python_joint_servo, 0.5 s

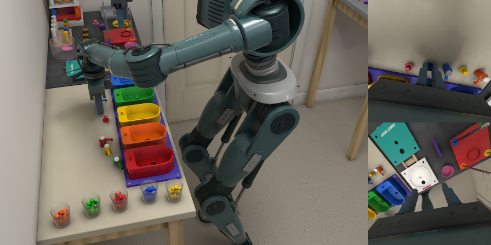R joints 101 80 -103 123 -90 87 -119, 355 -341 169, 0 0 -100, -30 -95 0, 60. L joints 77 5 -100 70 81 -75 68, 480 -21 21, 0 0 -100, 0 -100 0, 12. Torso joints 409. Base. Camera 456 1056 801, -18 -76 -63, -97 23 0
right.servo_j([1.758, 1.397, -1.799, 2.154, -1.571, 1.517, -2.085])
right.gripper.move(0.060)
left.servo_j([1.336, 0.093, -1.742, 1.228, 1.411, -1.314, 1.179])
left.gripper.move(0.012)
torso.move(0.409)
base.move(0.000, 0.000, 0.000)

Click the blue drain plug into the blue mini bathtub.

left.servo_j([1.380, 0.101, -1.749, 1.261, 1.448, -1.328, 1.195])
left.gripper.move(0.000)
